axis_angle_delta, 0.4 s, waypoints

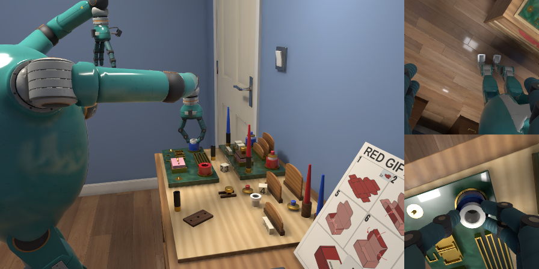R 572 -32 82, 3 -1 -100, 72 -69 3, 23, tips 0 -21 146, 12 19 147, -12 20 146. L 358 254 383, 0 -1 -100, 0 -100 1, 126, tips 0 75 145, 12 -74 147, -12 -74 147. Base. Camera -181 -1047 507, 59 75 -31, 78 -62 -3

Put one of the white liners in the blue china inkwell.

right position: 0.0 0.0 -0.1; rotation: 0.11 0.99 -0.04 0.8; gripper: 2.5; thumb: 0.0 -0.2 0.0; index: 0.0 0.2 0.0; middle: 0.0 0.2 0.0
left position: 0.0 -0.1 -0.1
base: 0.0 0.0 0.0
